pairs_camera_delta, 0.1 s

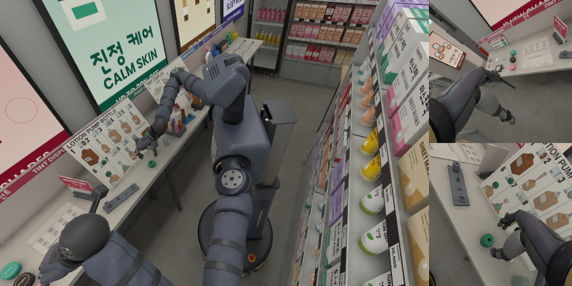R -355 68 1097, 4 69 72, -100 9 -3, 55, tips 15 12 124, 24 82 125, 6 82 125, -10 40 66, -22 39 60. L -318 289 494, 3 69 72, 100 -7 3, 96, tips 15 12 123, 21 -106 124, 4 -106 125, -13 -107 122, -28 -104 102. Base. Camera 1731, -3 -69 -72

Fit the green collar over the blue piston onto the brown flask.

R: position x=-1 y=+13 z=+12 rotation rx=-0.1 ry=-0.7 rz=+0.1 grip=+1 thumb thumb_x=+0 thumb_y=+0 thumb_z=+0 index index_x=+0 index_y=+0 index_z=+0 middle middle_x=+0 middle_y=+0 middle_z=+0 ring ring_x=+0 ring_y=+0 ring_z=+0 little little_x=+1 little_y=+0 little_z=-1 | L: position x=+1 y=-1 z=+0 | base forward=+0 left=+0 turn_left=+0.0
